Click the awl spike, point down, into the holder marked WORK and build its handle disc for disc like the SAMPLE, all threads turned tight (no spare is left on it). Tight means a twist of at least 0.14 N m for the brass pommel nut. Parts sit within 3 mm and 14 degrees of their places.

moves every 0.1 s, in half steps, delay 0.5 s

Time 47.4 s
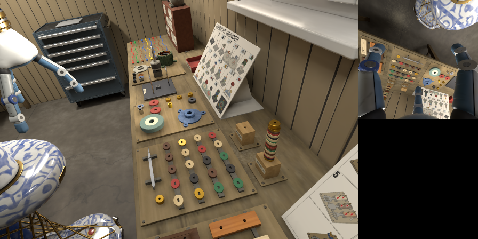C537 R416549348501600500494500600142t500418647i571541647m429541647e335486353

hold
B502501501
B508503503
B516507505
B524510508
B531513510
B536515512
B540517513
B543519515
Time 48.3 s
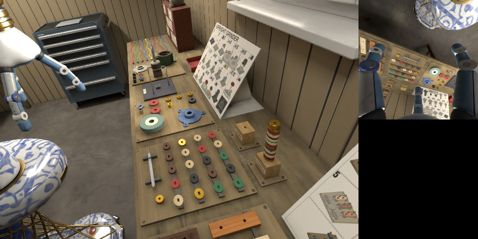C537 R418549350501600500494500600142t500418647i571541647m429541647e336486354

B545519515
B543518514
B542518514
B538517513
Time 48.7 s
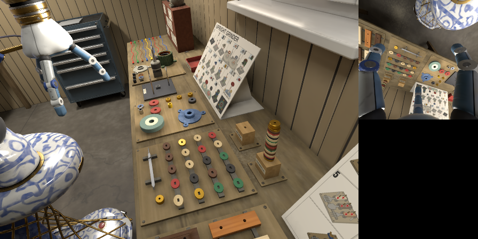C537 R432549360501600500491500600142t500418647i571541647m429541647e348486360

B533514511
B527511509
B520508507
B512505504
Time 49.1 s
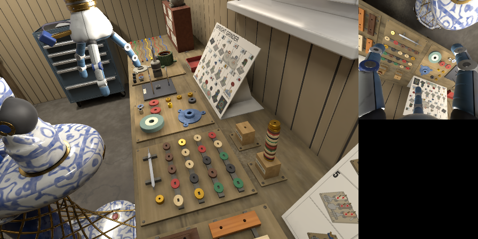C537 R450549374501600500486500599142t500418647i571541647m429541647e367486371

hold
hold
hold
hold
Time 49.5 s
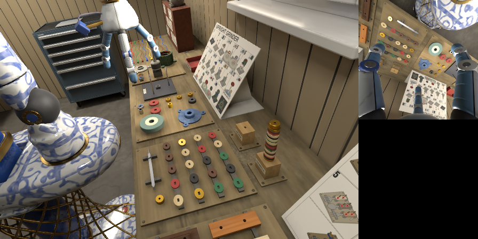C537 R462549384501600500483500599142t500418647i571541647m429541647e380486379

R499510496500512500500t500504500i497498500m503498500
R496522489500528500500t500509500i492495500m508495500
R493534484500546500500t500512500i490494500m510494500
R494542480500564500500t500510500i491495500m509495500
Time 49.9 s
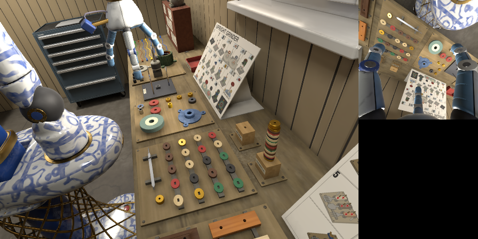C537 R464549386501600500483500598142t500418647i571541647m429541647e383486381

R494544480500574500500t500508500i491495500m509495500
R494544480500578500500t500506500i491495500m509495500
R492540482500580500500t500505500i491495500m509495500
R494536482500580500500t500506500i491495500m509495500
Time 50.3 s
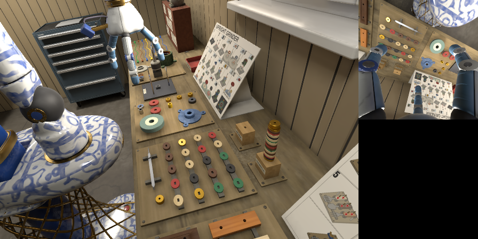C537 R464552385501600500497500600135t500424647i565537647m435538647e383486381

R495536485500580500500t500507500i491495500m509495500
R495534485500580500500t500507500i490495500m510494500
R493532484500578500500t500508500i490494500m510494500
R495532485500580500500t500508500i490494500m510494500
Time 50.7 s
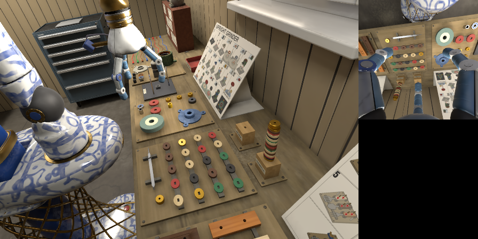C537 R462562380501600500551500586111t500435647i554531647m446531647e382486382

R495532486498580501500t500508500i490494500m510494500
R495530486498578501500t500508500i489494500m511494500
R495530486500578500500t500509500i489494500m511494500
R495530486500580500500t500512500i495497500m505497500
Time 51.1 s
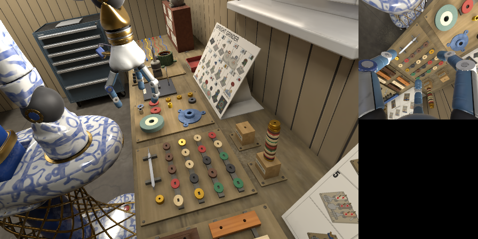C537 R461570377501600500591499541090t500443647i544526647m456525647e383486382

R495530486500580500500t500512500i495497500m505497500
R495530486500580500500t500513500
R495530485498580500500t500508498i488493496m512493496
R495530486498580500500t500502500i499499500m501500500
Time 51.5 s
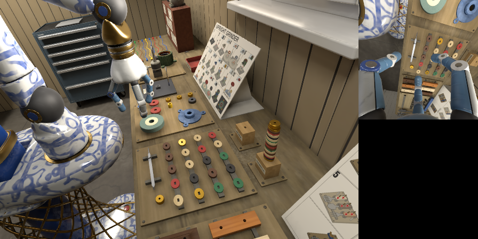C537 R460577374500600500598500482065t500452647i532519647m468519647e385486383

R497530487500580500500t500502500m499501500
R495530486500578500500i505503501
R495532486498580500500
R495532486498580500500
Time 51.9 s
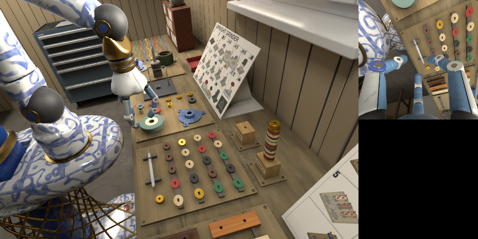C537 R459584370500600500570500428046t500467647i526515647m474515647e387486383

R495532486498578500500
R495534486500578500500
R497536487500580500500
R496540489498580500500
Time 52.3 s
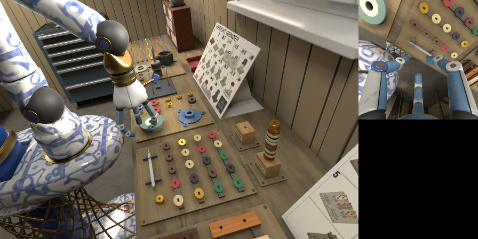C537 R458591367500600500516500401043t500470647i525514647m475515647e390486382

R496542489498580500500
R496544489498580500500
R496550491500578500500
R497552493500570500500
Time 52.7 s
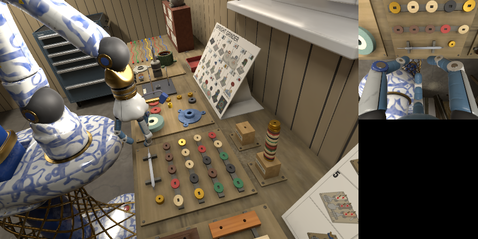C537 R457599364500600501457500410044t500470647i526515646m474515647e395486381

R499546496498550500500
R499542498498530500500
R498538500498514500500
R500534500
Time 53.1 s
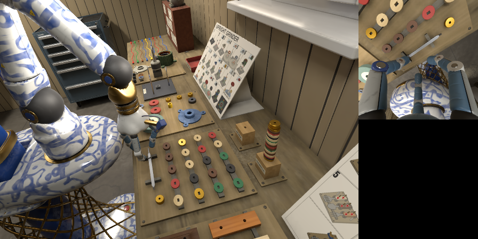C537 R457608362500600500413500450044t500470647i526515646m474515647e402487379

R500520500
hold
hold
hold
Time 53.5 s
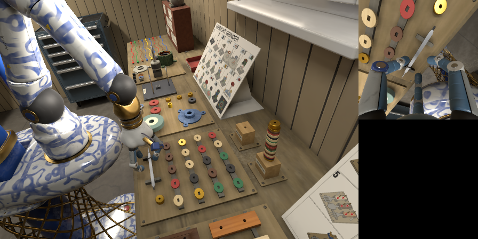C537 R456619361500600500402500482044t500470647i526515646m474515647e411490377

hold
R502506499t500505500i496498500m504497500
R505512497
R505516495t500506500i496498500m504497500
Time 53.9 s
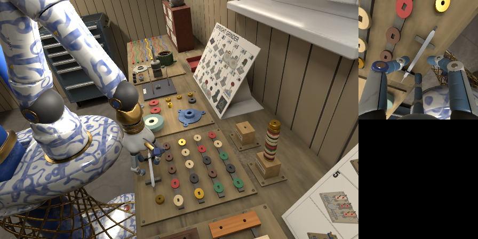C537 R456622361500600500402500482044t500470647i526515646m474515647e416491376

R503518497502498499500t500506500i496498500m504497500
R502516499t500505500i496498500m504498500
R502510499500500500500t500505500i496498500m505498500
R500506500t500505500i496497500m505498500
R500504500t500505500i496497500m505497500
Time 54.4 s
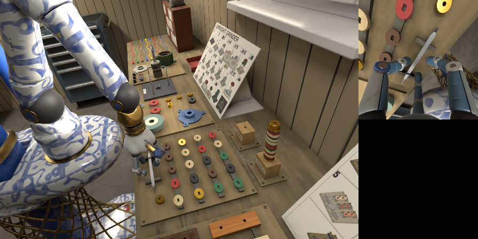C537 R457624361500600500402500482036t500475647i523514646m477513647e417492375

Rt500505500i496497500m504497500
Rt500505500i496498500m505497500
Rt500506500i496498500m505497500
Rt500500499i496498500m501500499
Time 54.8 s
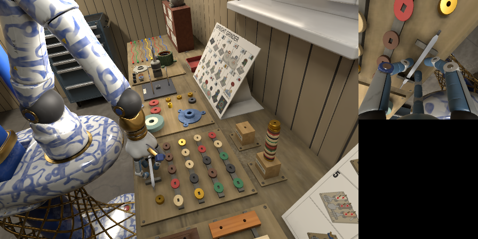C537 R458627360500600500402500481027t500480647i520512646m481511647e421493374

Ri496497500m500500499
Ri495497500
Ri495496500
R500496500i495496499
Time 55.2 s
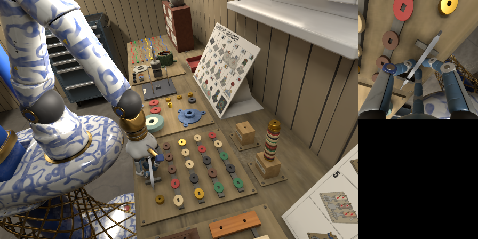C537 R458628360500600500402500481016t500486647i515509647m486508647e421494374

R500482500t500507497i492494495m507495496
R502466500t500519490i478486483m522486485
R511448498499496498500t500530480i468481469m533480471
R526436496496492493500t500532477i469479467m530481472
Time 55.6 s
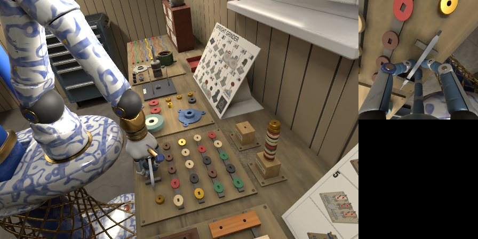C537 R457628360500600500402500481014t500484647i511507647m487508646e421494374

R548438487490486483500i470479469m527482475
R571446480484478474500t500530479i469480468m528482473
R585456481481472467500
R592462485482470465500
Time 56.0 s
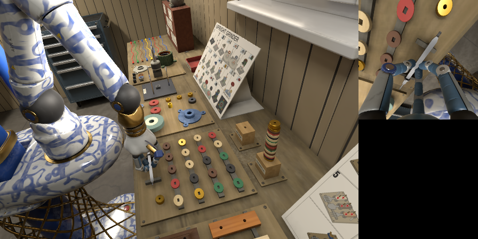C537 R458622360500600500402500481004t500486646i505505645m493505643e418492375

R595466490480468462500
R597468496480466462500
R596468504478464462500
R594468510479464460500
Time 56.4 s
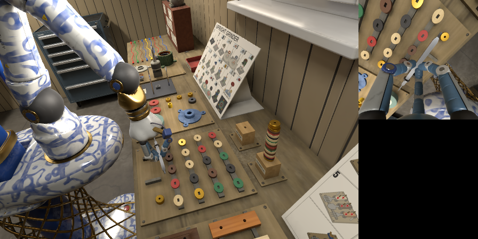C537 R470609357516598492406513468002t500487645i504505644m495505642e408489378

R594466518479462458500
R591464524477462458500e530508503
R586462535475460457500e534510512
R582462544476460455500
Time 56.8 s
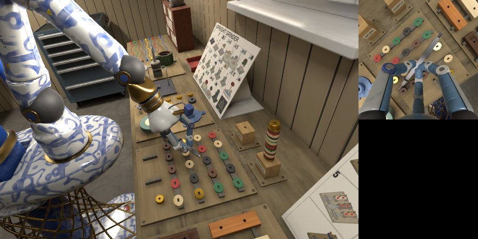C537 R492602355544589485423529443002t500487645i504505644m494505642e408489379

R577460547474460453500
R574458552471460450500
R566460559468462445500
R555468562466464443500
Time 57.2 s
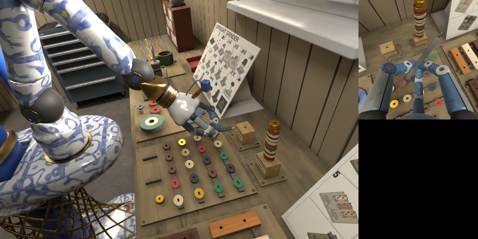C537 R513593359572569488452536420002t500487645i504505644m494505642e414490379

R541482559468468445500
R532500549473476450500
R519526533482486465500
R510548519492494480500
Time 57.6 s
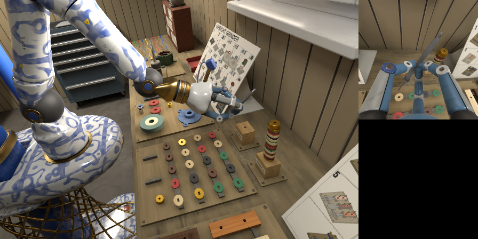C537 R531583371592539501490526404002t500487645i504505644m494505642e423494381

R504548507498496491500
R502540500
R500522500
hold
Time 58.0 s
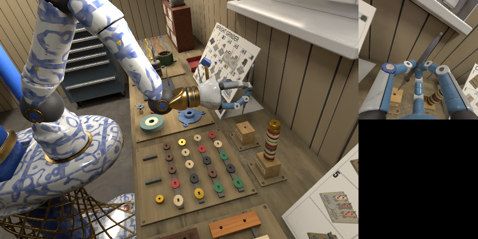C537 R539580383599506516516503401002t500487645i504505644m494505642e439503383

R498500500
hold
hold
hold
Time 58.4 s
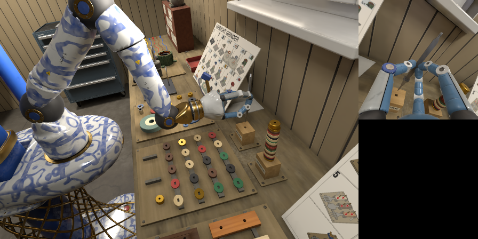C537 R540589384598500518518500402002t500487645i504505644m494505642e450513383

R499504498496488499500
R499512498495478497500
R497524495495480497500
R499534498496488499500e524532493
R498540500e527534500
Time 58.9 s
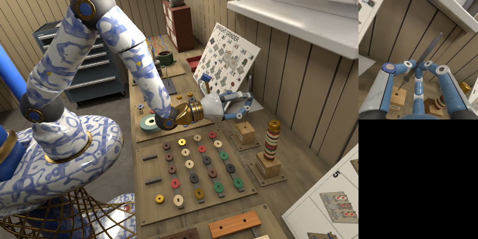C537 R540589384598500518518500402002t500487645i504505644m494505642e450514383

R500542500500498500500e527536498
R500540498
R500536500
R498526500
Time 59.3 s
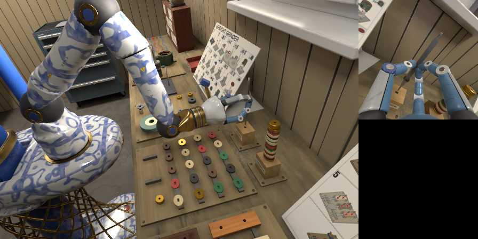C537 R540592384596499529529496404002t500487645i504505644m494505642e453517379

R498520500
R500518500
R500518500
R500518500
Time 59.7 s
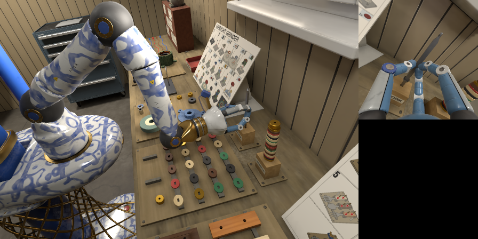C537 R540601384595500532532496405002t500487645i504505644m494505642e459525379

R500520500m528482473
R500520500
hold
hold
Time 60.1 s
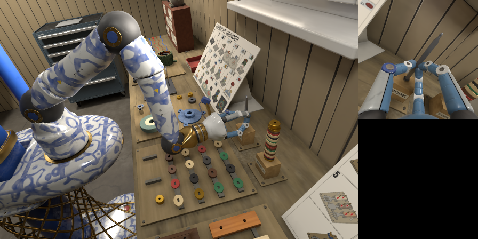C537 R540606384595499532532496405002t500487645i504505644m494505642e461529378

R498508500
R498500500
R498494500
R498490500
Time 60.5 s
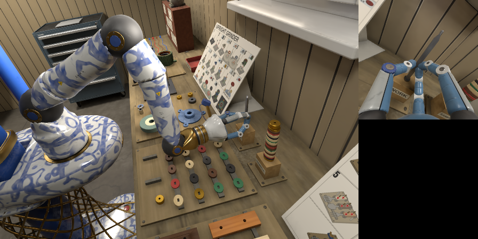C537 R540607384595498532532496405002t500486645i505505644m496504642e462531378

R498490500
hold
hold
R498494500t500517491i483488486m516490488
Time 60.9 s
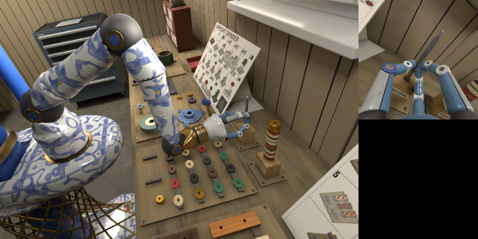C537 R540607384595499532532496405002t500486645i504505644m495504642e462530378

R498496500t500501500i500500501m501500500
Rt500499500i501500500m500501500
Rt500499500i502501500m500501500
R486488499t500499499m500500499
R474476498t500498499i502500499m499500499
R468468495493502503500t500491499i512505500m492504501
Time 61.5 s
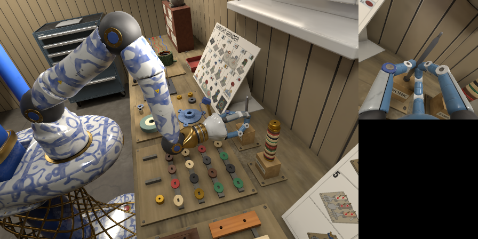C537 R540607384595500532532496405002t500486646i504505644m494504642e461529378

R473466492482506508500t500485501i518508502m484508503e462446522
R480478481461512516500t500482501i522511502m480511503
R487492468444516522500t500488501m483509503
R489502460434514528500i510505501
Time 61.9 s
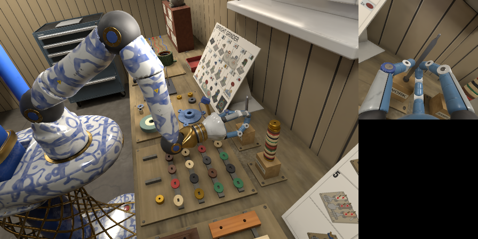C537 R539605384595499532532496405008t500484646i506507645m492506643e460528378

R485510457433512533500
R477516458434508538500m498501500
R470520462436504544500i501500500
R459520474443496550500
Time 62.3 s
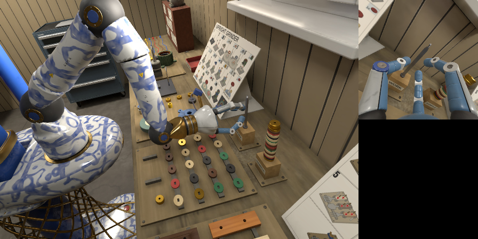C537 R533599382596510526528483405036t500470646i521513646m480512645e452516382

R450520486448488555500
R442520501455478559500
R438520512465472560500
R443512513476474550500
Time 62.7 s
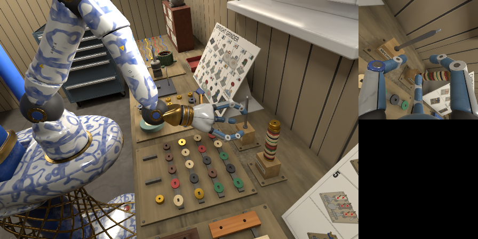C537 R529602372592539506529445421055t500464647i531518647m470518647e441505390

R457504515483478537500
R463500516489478530500
R462502520491476531500e487498441
R448502531492468541500e490500456
